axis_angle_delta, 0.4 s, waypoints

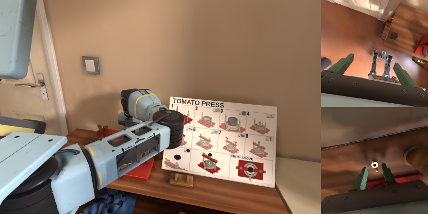R 585 -277 42, -1 0 -100, -5 -100 0, 40. L 388 191 350, 0 0 -100, 0 -100 0, 110. Base. Camera -105 -489 484, 93 10 -36, 12 -99 4

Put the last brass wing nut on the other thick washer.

right position: 0.0 -0.1 -2.6
left position: 0.0 0.0 0.0
